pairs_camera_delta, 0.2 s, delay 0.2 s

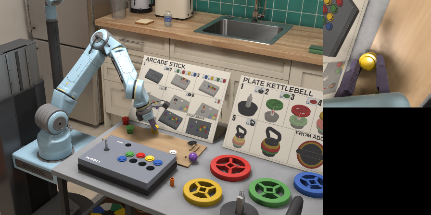R -30 84 1804, 40 81 44, 8 44 -89, 33. Camera 912, 1 -90 -44

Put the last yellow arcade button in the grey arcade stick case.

position x=+0 y=-5 z=-3 grip=-9
